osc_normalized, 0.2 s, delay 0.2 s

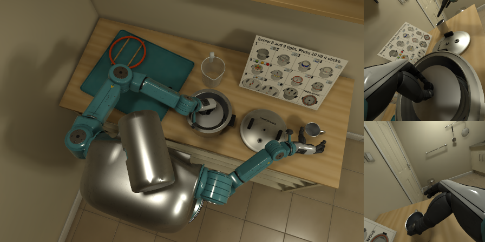R 422 -603 156, 84 -29 -45, -33 -94 0, 92, tips 15 -7 124, 21 101 125, 4 100 125. L 400 -121 139, 3 -2 -100, -71 70 -4, 10, tips 15 -28 124, 15 -62 125, 7 -45 62. Base. Camera -42 -202 1395, 27 14 -95, 32 -95 -5

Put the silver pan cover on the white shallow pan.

[0.000, 0.000, 0.000, 0.000, 0.000, 0.000, -0.94, 0.000, 0.000, 0.000, 0.000, 0.000, 0.000, 0.000, 0.000, 0.000, 0.000, 0.000, -0.006, 0.000, 0.017, -0.001, 1.00, 0.000, 0.000, 0.000, 0.000, 0.000, 0.000, 0.000, 0.000, 0.000, 0.000, 0.000, 0.000]
